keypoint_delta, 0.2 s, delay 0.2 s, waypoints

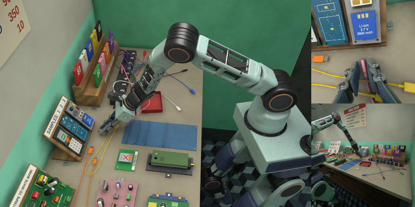R -223 1020 864, -65 76 -5, -8 0 100, 17. Base. Camera 1044, 0 71 71, 100 0 0

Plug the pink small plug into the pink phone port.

R500501501500501500500501500 B500499500
